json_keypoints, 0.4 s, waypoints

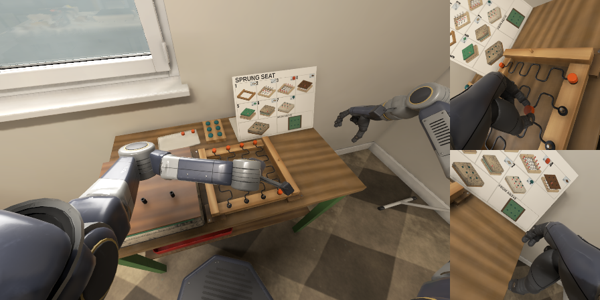R 654 -354 171, 0 0 -100, 90 43 0, 72, tips 15 3 125, 23 90 126, 6 91 126, -10 40 66, -21 39 60. L 424 -32 73, 0 1 -100, -97 23 0, 5, tips 15 -31 124, 16 -59 125, 6 -45 63, -10 -42 56, -22 -42 51. Base. Head 11 50. Camera 110 14 609, 63 13 -77, 19 -98 0
{"right": {"points": [654.5, -354.1, 290.8, 612.7, -374.3, 170.9, 695.8, -334.5, 170.6], "thumb": [15.0, 3.1, 124.6], "index": [23.5, 89.8, 125.7], "middle": [6.0, 90.7, 125.7], "ring": [-10.2, 40.2, 65.9], "little": [-21.3, 39.1, 59.5]}, "left": {"points": [424.3, -33.4, 193.0, 412.0, -29.5, 73.1, 436.7, -35.3, 73.0], "thumb": [15.0, -31.5, 124.2], "index": [16.0, -58.6, 125.5], "middle": [6.4, -45.1, 62.7], "ring": [-9.7, -42.0, 55.7], "little": [-21.9, -42.1, 50.5]}, "base": [0.0, 0.0, 0.000], "head": [0.196, 0.870]}

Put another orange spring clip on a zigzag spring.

{"right": {"points": [654.6, -354.2, 291.3, 612.5, -374.4, 171.4, 696.1, -334.3, 171.1], "thumb": [15.1, 2.8, 124.6], "index": [23.4, 89.4, 125.7], "middle": [6.0, 90.9, 125.8], "ring": [-10.3, 40.4, 65.3], "little": [-20.9, 39.1, 59.5]}, "left": {"points": [395.8, -75.4, 177.5, 386.0, -73.2, 57.6, 405.6, -77.3, 57.5], "thumb": [16.6, -43.5, 120.9], "index": [17.4, -48.6, 122.0], "middle": [6.3, -45.1, 62.5], "ring": [-9.7, -41.9, 56.3], "little": [-21.5, -41.8, 51.0]}}
